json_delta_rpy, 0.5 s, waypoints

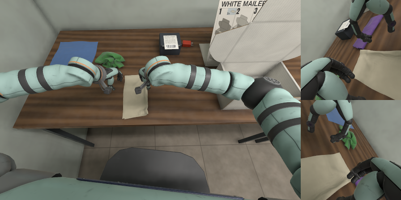R 462 69 92, 0 0 -100, 86 51 0, 40, tips 13 13 104, 17 65 105, 4 66 105. L 449 197 92, 0 0 -100, -94 33 0, 40, tips 13 -13 105, 17 -66 105, 4 -66 105. Base. Head 6 54. Camera 131 9 565, 47 6 -88, 10 -100 -1

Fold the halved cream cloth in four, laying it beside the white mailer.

{"right": {"position": {"x": 6.3, "y": 10.4, "z": -75.5}, "rotation": {"roll": -0.3, "pitch": 0.2, "yaw": -0.9}, "thumb": {"thumb_x": 0.1, "thumb_y": -0.3, "thumb_z": 0.0}, "index": {"index_x": 0.0, "index_y": -0.4, "index_z": 0.0}, "middle": {"middle_x": 0.0, "middle_y": 0.2, "middle_z": -0.1}}, "left": {"position": {"x": 2.2, "y": -30.4, "z": -78.3}, "rotation": {"roll": 0.7, "pitch": 0.7, "yaw": 9.0}, "grip": 0.49, "thumb": {"thumb_x": 0.1, "thumb_y": 0.1, "thumb_z": -0.4}, "index": {"index_x": 0.0, "index_y": -0.1, "index_z": 0.0}, "middle": {"middle_x": 0.0, "middle_y": -0.1, "middle_z": 0.0}}, "base": {"forward": -0.1, "left": 0.1, "turn_left": 0.0}}
